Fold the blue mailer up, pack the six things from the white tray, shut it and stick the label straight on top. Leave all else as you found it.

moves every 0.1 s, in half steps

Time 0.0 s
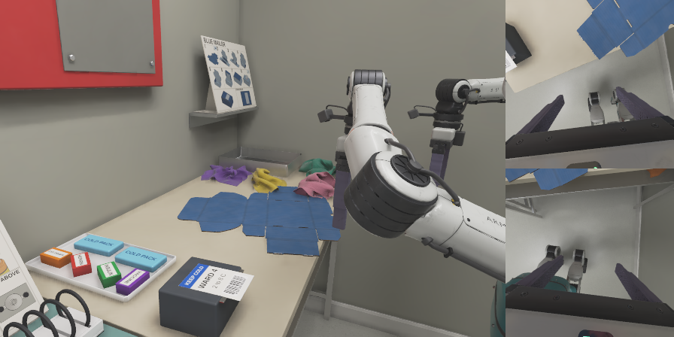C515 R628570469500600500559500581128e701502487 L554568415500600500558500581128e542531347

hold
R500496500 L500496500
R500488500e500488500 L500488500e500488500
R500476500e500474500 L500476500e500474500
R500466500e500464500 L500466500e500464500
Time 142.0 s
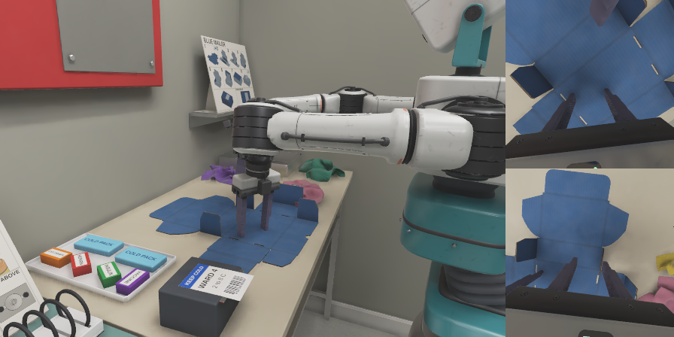C515 R493587504486599497540508591061e576516514 L502604466496600506581500559071e502519389

hold
R498502500500500498497
hold
hold
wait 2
R496504501
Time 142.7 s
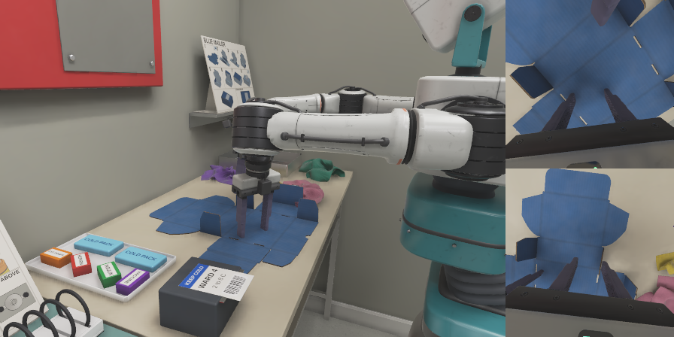C515 R493587504487599497540508591058e576515514 L502604466496600506581500559071e502519389

R496504501500500500505
hold
hold
hold
R498504502500500500497
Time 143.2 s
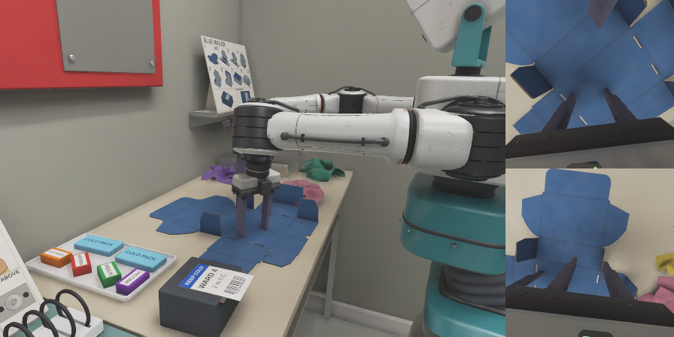C515 R493587504487599497540508591063e576516513 L502604466496600506581500559071e502519389

hold
hold
hold
R499478504 L500480498
R503456508 L500438498
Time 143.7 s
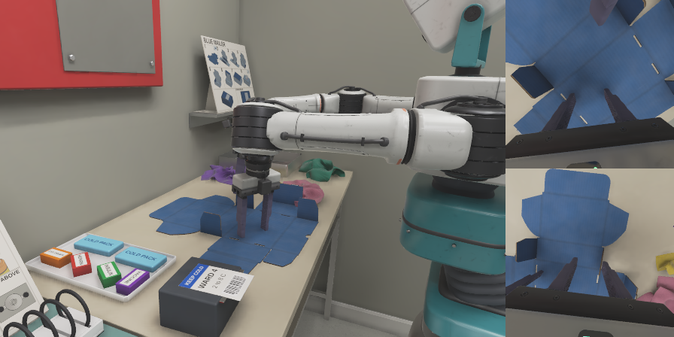C515 R493586504487599497540508591060e576515514 L502603465496600505581500559070e502518389

R510462517 L500406502e499448494
R520484519500496500505 L505404493500498500497e500444488
R543500482505474497500e528484530 L513426461502484498500
R565504436507450493510e534482533 L523454422504468499490
R572508415509442493500e529486526 L532482387506456497500
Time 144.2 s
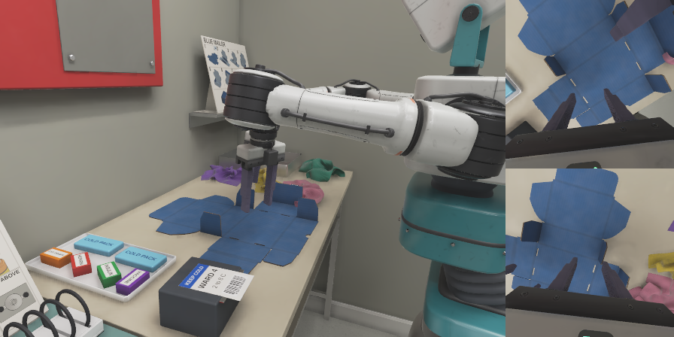C515 R502581501489599498522504597069e582510520 L505581457495600508573499568061e500505377

R568520420509444493500 L538504374509448495500
R545548450505464495500 L536528384507452495500
R519572478501484496500 L529548405505462497500
R505584495 L518570446501478496500
R500578498 L507578481498492498500
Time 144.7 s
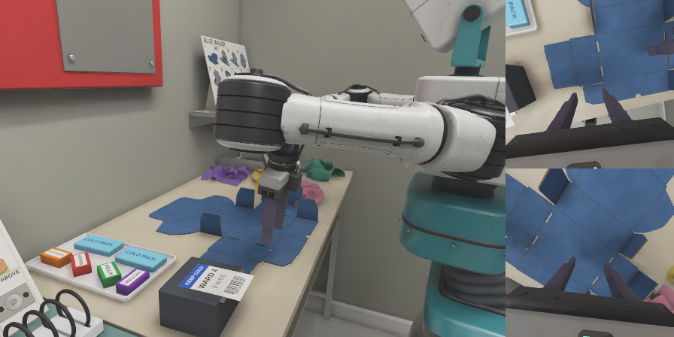C515 R512595489493600500493499600070e583515522 L513590430493599512543492590060e499510351

R500556500 L503552496
R500530500 L502518500
R500518500 L500502500
R500520500
R500522500
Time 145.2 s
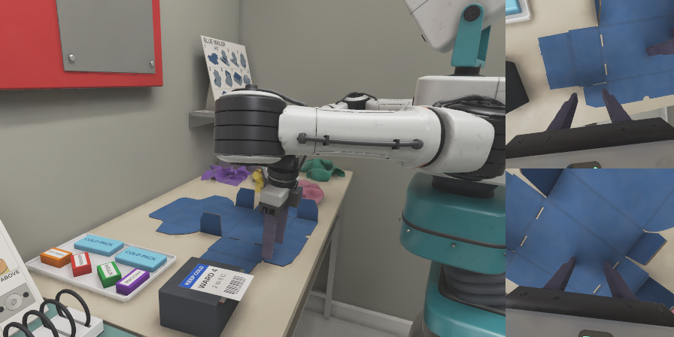C515 R512604489493600500493500600070e583520521 L514597430494599512542492590060e499513352

R500526500
R500528500
hold
hold
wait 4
L494502503
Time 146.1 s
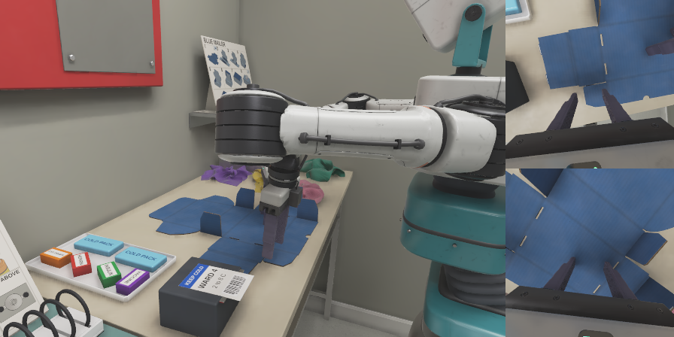C515 R512604489493600500493500600070e583520521 L514597430493599512542492590060e499513352

hold
hold
hold
L501520506500498500500
L505538511500496500500
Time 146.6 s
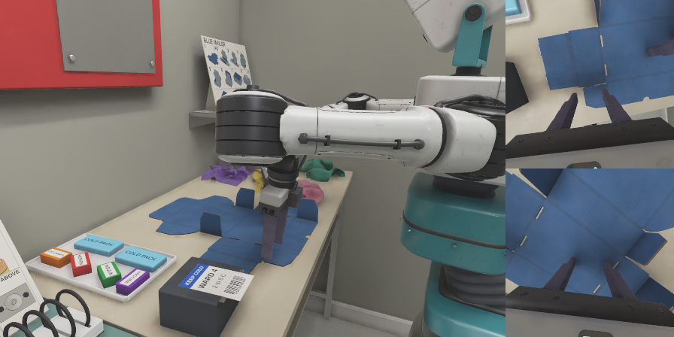C515 R512604489493600500493500600070e583520521 L514597430493599512542492590060e499514353

L505536511
L501524508
L503514510
L504506515e500494518
L505502519e498494516
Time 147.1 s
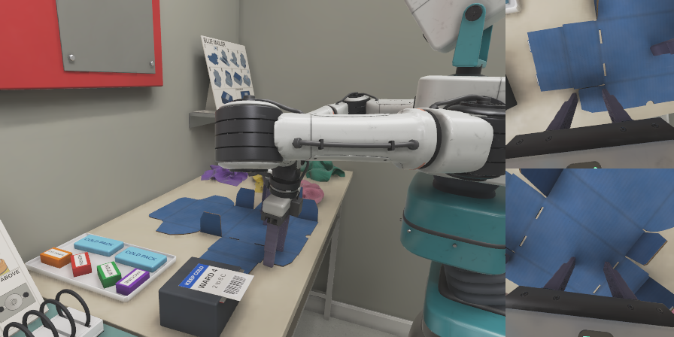C515 R512604489493600500493500600070e583520521 L515604433493599511541493591061e498516357

L505500519
L504492513
L504482513502500498496
L504474515502502498509
L505470519
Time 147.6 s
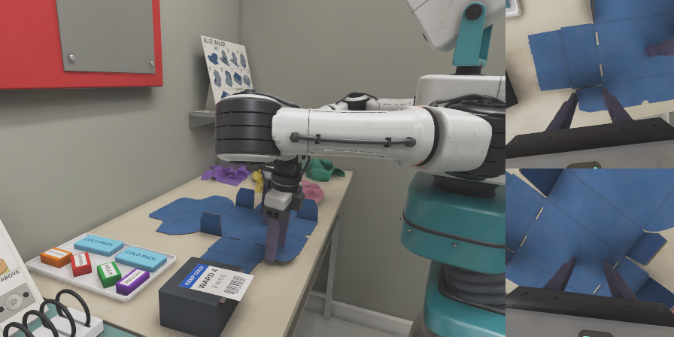C515 R512604489493600500493500600069e582520521 L516601434493599509541494591060e498514359

R498504502500500500500 L496504501500500500500
hold
hold
L500498500
hold
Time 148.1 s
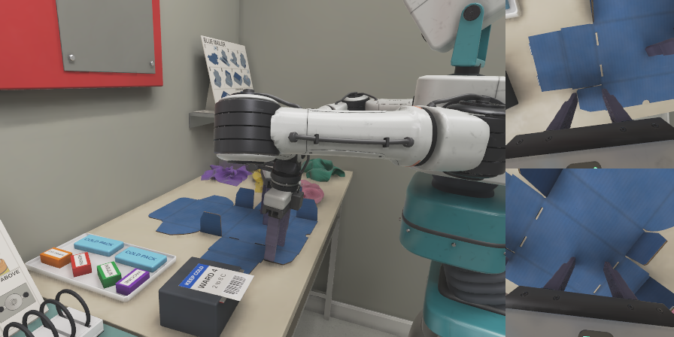C515 R512604489494600500493500600070e583520521 L516601435493599509541494591061e498514359

hold
R500506500 L497504492502498498500
R500512500 L496508483
R500518500 L498506486502498498500
R500522500 L499504496
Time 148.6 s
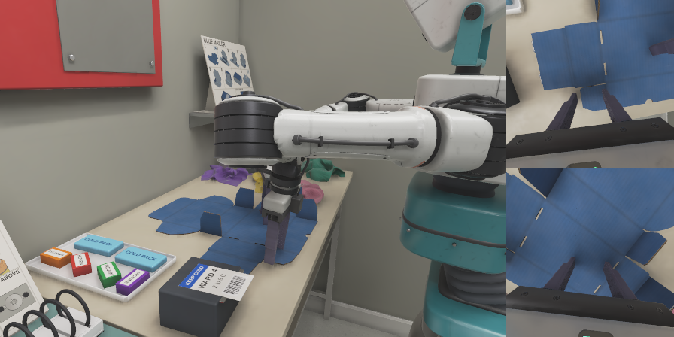C515 R512604489493600500493500600070e583520521 L515602432493599511539493592061e498515356

R500524500 L498510502
L499518504
L501514508
L504506515
L505504519
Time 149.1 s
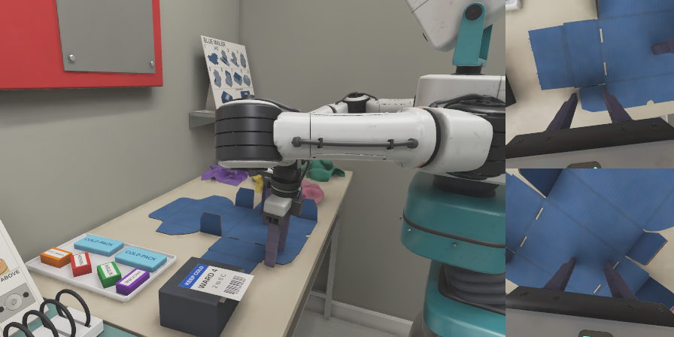C515 R512604489494600500493500600070e582520521 L516604433493599510539493592062e498516358

L505502521
L504494515
L502484512
L504476515504502499500
L504472517504502499496
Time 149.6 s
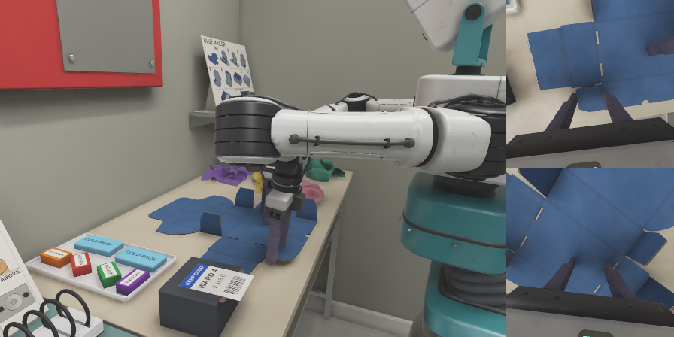C515 R512604490494600500493500600070e582520521 L517601435493599510539494592063e498515360

L507466523504500499509
L510462532
L514464542
L519470551504502499500
L522480558
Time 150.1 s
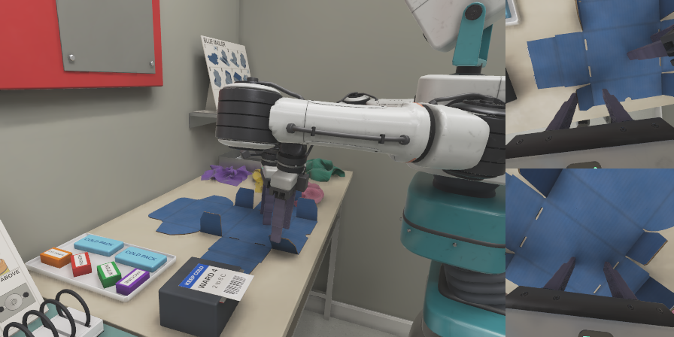C515 R512604490494600500493500600070e582520521 L520591442493599510539493592062e498511367

L526488562e506490559
L525504564502500498497e509496564
L524518560
L519534551500500500496
L515544540500502500509
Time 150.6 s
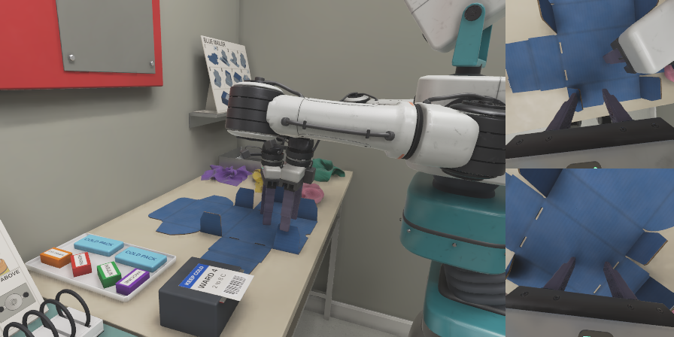C515 R512604490494600500493500600070e582520521 L526594458493599511539493592062e501512384

L508542527
L504538517
L501524508
hold
L495478495
